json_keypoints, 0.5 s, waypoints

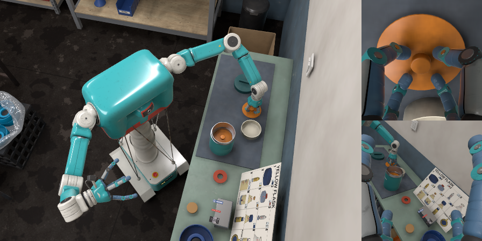R 485 -287 1337, 9 99 -10, 90 -12 -41, 126, tips 0 -73 123, 72 0 123, 0 72 123, -72 0 123. L 387 581 794, 0 -1 -100, 17 98 -1, 40, tips 0 27 123, 26 0 123, 0 -27 123, -27 0 123. Base. Camera 930 -341 2495, -39 28 -88, 62 79 -2
{"right": {"points": [473.9, -406.2, 1348.8, 418.7, -278.3, 1367.1, 550.5, -296.2, 1306.7], "thumb": [0.0, -72.6, 123.2], "index": [72.4, 0.0, 123.3], "middle": [0.0, 72.4, 123.3], "ring": [-72.4, 0.0, 123.3]}, "left": {"points": [387.1, 581.5, 913.6, 392.0, 610.3, 793.5, 381.6, 551.3, 793.8], "thumb": [0.0, 26.6, 122.9], "index": [26.3, 0.0, 122.7], "middle": [0.0, -26.7, 122.8], "ring": [-26.8, 0.0, 122.7]}, "base": [0.0, 0.0, 0.000]}

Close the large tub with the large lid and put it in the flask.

{"right": {"points": [473.6, -406.4, 1348.7, 418.6, -278.5, 1367.4, 550.2, -296.5, 1306.5]}, "left": {"points": [386.8, 582.3, 910.8, 391.5, 607.3, 790.6, 382.0, 556.0, 790.9], "thumb": [0.0, 22.6, 122.8], "index": [22.4, 0.0, 122.8], "middle": [0.0, -22.8, 122.9], "ring": [-22.9, 0.0, 122.7]}}
